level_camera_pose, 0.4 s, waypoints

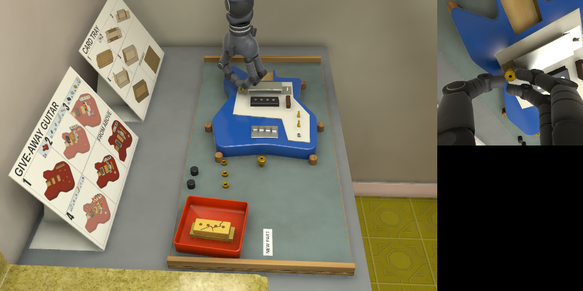R 32 826 1197, 0 100 -1, 82 -1 -58, 6, tips 0 -19 160, 15 18 161, -15 3 158. Base. Camera 911, -3 67 74, 100 5 0
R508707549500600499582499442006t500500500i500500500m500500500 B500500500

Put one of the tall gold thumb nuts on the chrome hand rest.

R507707550500600499516499401000t500505496i500491496m500501500 B500501500
